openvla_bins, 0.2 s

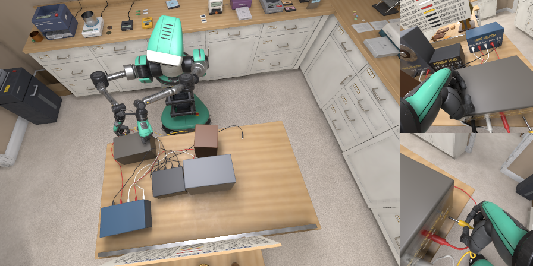R -498 14 1216, 39 57 72, -91 36 22, 1, tips 18 35 106, 19 56 108, 7 46 62, -10 44 56, -22 42 51. L -349 37 1083, -26 53 80, -43 -81 40, 8, tips 19 -29 104, 19 -61 105, 6 -43 71, -10 -40 64, -21 -39 57. Base. Camera 1110, -5 -42 -90

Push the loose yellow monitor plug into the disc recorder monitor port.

129 131 126 128 127 128 0 128 128 128 128 128 128 128 128 128 128 128 128 128 128 128 128 129 128 128 128 128 13 128 129 129 127 125 129 128 128 126 128 128 126 128 128 127 128 128 128
